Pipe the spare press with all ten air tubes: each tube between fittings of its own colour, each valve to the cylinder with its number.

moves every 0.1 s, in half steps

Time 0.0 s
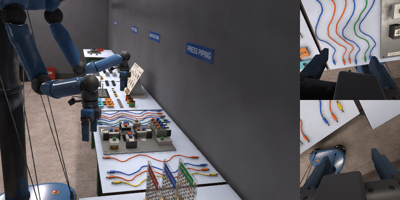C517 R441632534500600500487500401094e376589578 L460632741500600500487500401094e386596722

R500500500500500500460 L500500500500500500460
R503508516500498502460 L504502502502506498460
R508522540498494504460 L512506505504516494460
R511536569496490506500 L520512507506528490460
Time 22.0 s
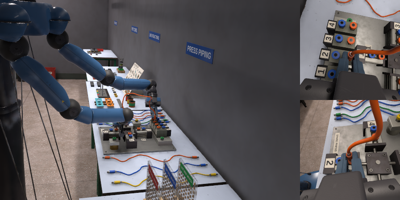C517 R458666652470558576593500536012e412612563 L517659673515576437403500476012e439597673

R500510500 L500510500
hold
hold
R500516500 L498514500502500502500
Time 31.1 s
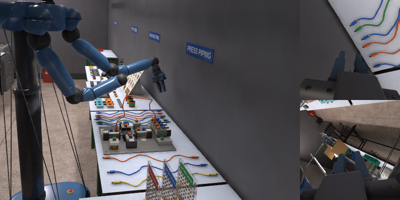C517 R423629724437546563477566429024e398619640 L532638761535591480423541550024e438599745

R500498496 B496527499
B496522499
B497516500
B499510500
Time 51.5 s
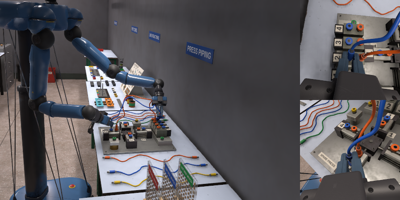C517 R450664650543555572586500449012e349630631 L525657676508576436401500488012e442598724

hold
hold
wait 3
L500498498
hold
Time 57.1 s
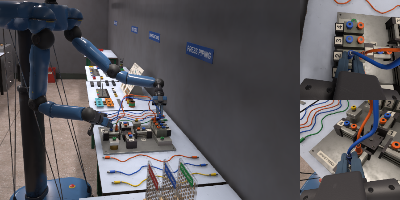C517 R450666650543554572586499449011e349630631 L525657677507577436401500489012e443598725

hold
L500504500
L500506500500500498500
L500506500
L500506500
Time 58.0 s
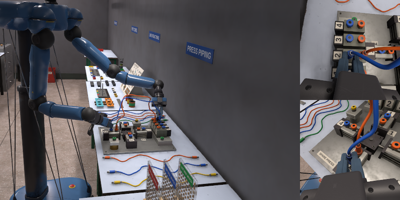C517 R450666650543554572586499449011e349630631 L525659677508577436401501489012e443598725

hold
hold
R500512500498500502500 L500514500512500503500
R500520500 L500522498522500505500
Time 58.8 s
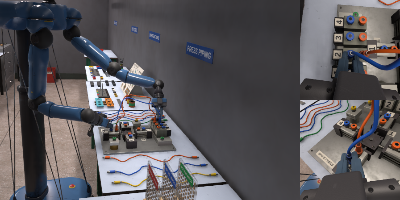C517 R450668650545553572586497449012e349630631 L525662677508582443401502489012e445593722

R500546498 L500542504
hold
hold
hold
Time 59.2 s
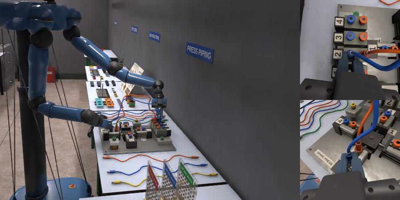C517 R450669650545554571586497449012e349630631 L525662677508582443401502489012e446593722

hold
R500522498496500508500 L500528502506500504500
R500512498498500506500 L500514500502500504500
R500500500500498504500 L500502500500500502500
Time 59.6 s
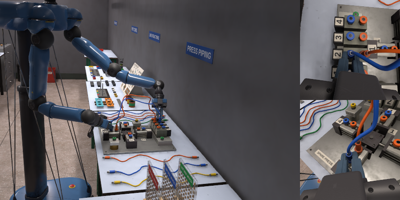C517 R450669650544554572586499449012e349630631 L525662677507582443401500489012e445595723

R500492500502500502500 L500494500498500502500
R500490500 L500492500
hold
L498492500498500498500
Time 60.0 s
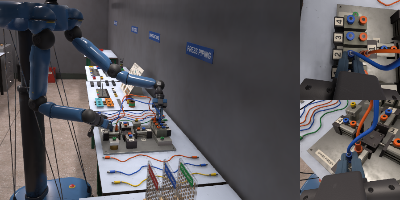C517 R450669650543555572586500448012e348630631 L525662677506582443401499489012e444596723

hold
hold
R496498500500500500500 L496496500500500500500
hold
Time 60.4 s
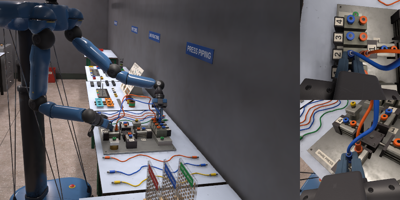C517 R450669650543556571586500449012e349630631 L525662677506582443401500489012e443597723

hold
hold
R498498500500500500500 L498498500500500500500
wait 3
R498498500500500500512 L498498500500500500512
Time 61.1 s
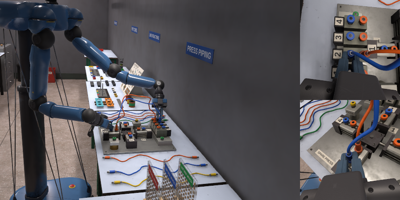C517 R450669650543556571586500448012e349630631 L525662677506582443401500489012e444596723

hold
hold
hold
hold
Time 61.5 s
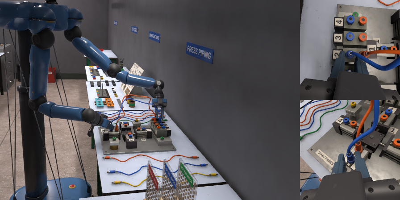C517 R450669650543556571586500448024e349630631 L525661677507582443401500489024e444596722

R491488486504500496500 L497484512496500500500
R480468463 L497456530
R470452449 L496428548
R465444440 L491408560
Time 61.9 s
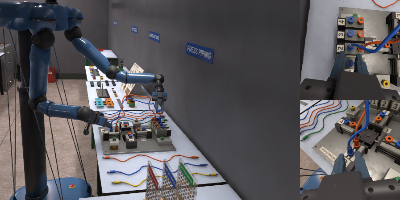C517 R445661641544554572586500448024e348630633 L524649684507581442401500489024e441600726

R461442436 L489400564
R463442438 L491398564500500500500
R474452489503496518500 L503444562505506488500
R489466564506494546500 L519514563513516469500
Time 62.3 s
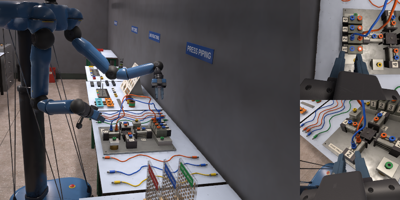C517 R438650635537557574586509450024e350630635 L524634698511582444401508492024e440602732

R493484608507496564500 L529556563520520457500
R485498619505502572500 L531564565524522455500
R479500621501510572500 L527562565526524455500
R475494619499516568500 L525558563530524455500
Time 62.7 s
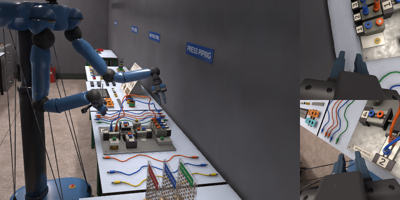C517 R436649662507566575567553447024e354631628 L531648713531584455410541514024e434608736

R479480617497518562500 L521552561532522457500
R487466614496518554500 L517550559534522461500
R501472612490518548500 L516548557534522465500
R517494613484514547500 L516544555533522469500
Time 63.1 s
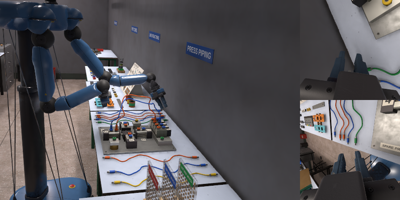C517 R434644687490570571533569436024e365631627 L535659725548582468429558541024e427613738

R529526605476510545500 L512538549533520473500
R534554594468508541500 L508532540529516477500
R529572581462508536500 L507524534525512481500
R517584569456504534500 L503520528523512485500
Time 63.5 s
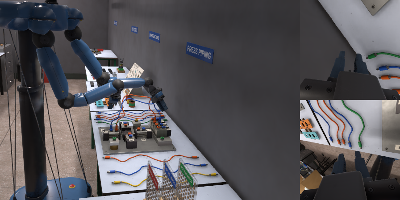C517 R441657706470579553509557419024e386627638 L537666734558578479445557561024e423616739

R506586556453502530500 L503516524521510487500
R494582544451500526500 L503514524519508489500
R481574531451496522500 L501514522517508489500
R471562517451494518500 L501514520516508491500
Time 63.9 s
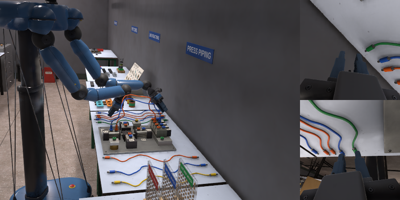C517 R439674715452585521502525403024e401617654 L538669739564575485455553572024e421617739

R468548507455494514500 L499510518514508493500
R470532501464494510500 L499506514512506493500
R476520497474494507500 L500504508508504494500
R486508495488498503500 L500502502504502498500
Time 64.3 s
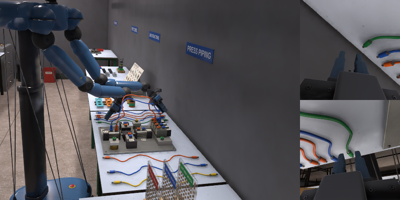C517 R433681716445583498505501400024e408608666 L538671742567573488461548578024e420618739

hold
R500500498500500500500
hold
hold
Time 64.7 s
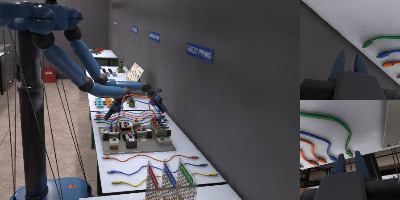C517 R433681715444583497505500400024e408608667 L538671742567574489460548578024e420618739

B500500503
B501502514
B502505531
B503507545
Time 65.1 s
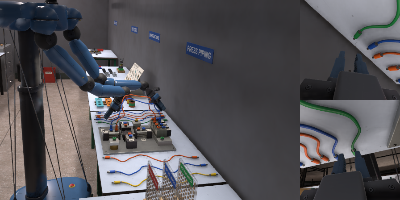C517 R431681721445583494512501401024e409608670 L534670755567574493455548576024e417618744

L500502506 B503508550
B502507544
B501505530
hold
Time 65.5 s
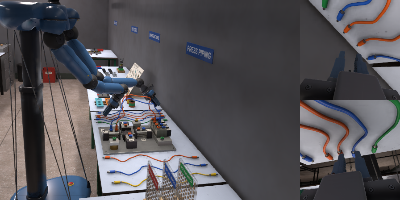C517 R427681735446583487523500403024e411608682 L526671780568574500447549570024e410618755

hold
hold
hold
hold
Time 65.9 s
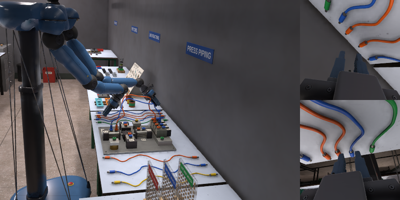C517 R427681733446583488523501403024e411608681 L526671777568574501447548570024e410618755

hold
hold
hold
hold
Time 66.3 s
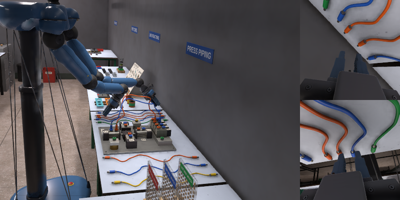C517 R427681734446583488523500403024e411608682 L526671779568574500447548570024e410618755

hold
R482510493
R465522486
R457526482500498500500
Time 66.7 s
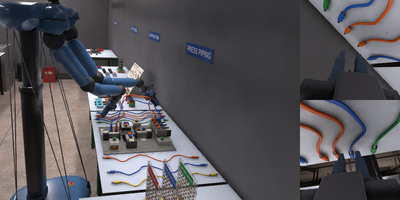C517 R422684732446583487523500403024e408611679 L526671778568574500447548570024e410618755

R459522484
R470518489
R484514493
R492510498
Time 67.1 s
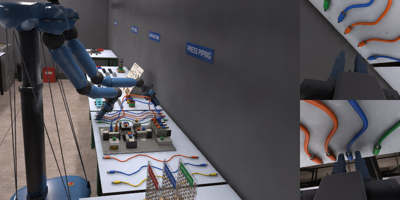C517 R416688730446583487524500403024e403615676 L526671778568574500447548570024e410618755

R494508500
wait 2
R498500500500500500476
hold
R500500500
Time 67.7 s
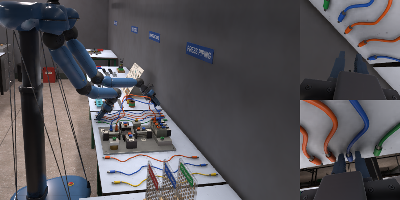C517 R416688730446583487524500403021e403615676 L526671778568574500447548570024e410618755

hold
hold
hold
R502498500
R520484505500500502500 L500500498502500500500
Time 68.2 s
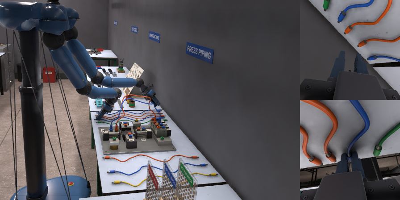C517 R417688730446583487524500403012e403615676 L526671778568574501447548570024e410618755

R534472509506500504500 L502504492506502498500
R520480505521500515500 L511516468524512497500
R498494498537500524500 L520530443544522496500
R486500493547504526500 L523532429556528496500
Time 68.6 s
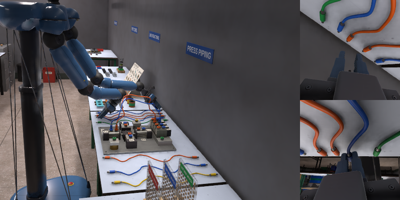C517 R420685731436576503522523405012e407615673 L529676770570571510457531585024e410619751

R484496493547506526500 L519528431558532497500
R486496493537506520500 L512520444548530496500
R492496498527504513500 L508516462536522498500
R496498500516502507500 L503510482520512501500
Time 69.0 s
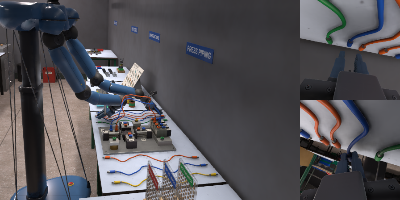C517 R417684729427564525514549414012e405620664 L531680759574564518476500597024e411618744

hold
hold
hold
hold
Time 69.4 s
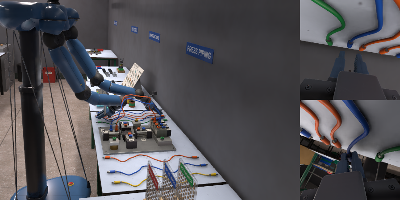C517 R417684729427563525514550414012e405620663 L531680759574564518477500597024e412618744

hold
hold
L498498500
hold
hold
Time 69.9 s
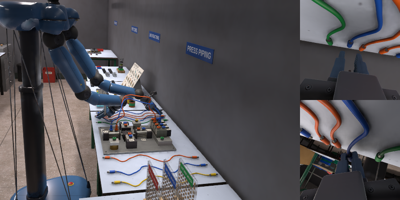C517 R417684729427563525514550414012e405620663 L531680759574565518476500597024e411618744

hold
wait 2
L506510500
L512522501
L514526501498500502500
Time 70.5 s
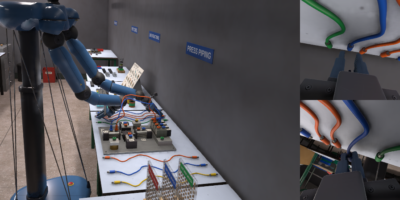C517 R417684729427563525514550414012e405620663 L533683759574565518477500597024e414617744

L514524499
L510520500
L506514500
L504508502
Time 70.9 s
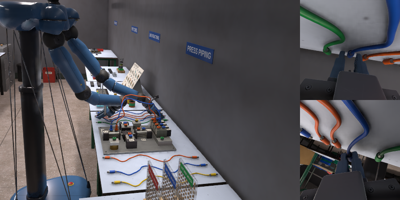C517 R417684729427563525514550414012e405620663 L535687759574565518477500597024e421612745

L502504500
hold
L500502500
hold
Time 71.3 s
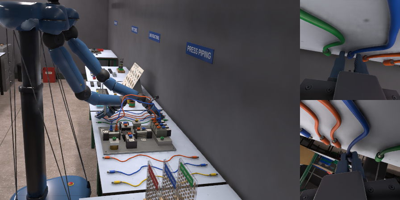C517 R417684729427563525514550414012e405620663 L535688759574565518477500597024e422611745

L500500500
L500500500500500500476
hold
hold
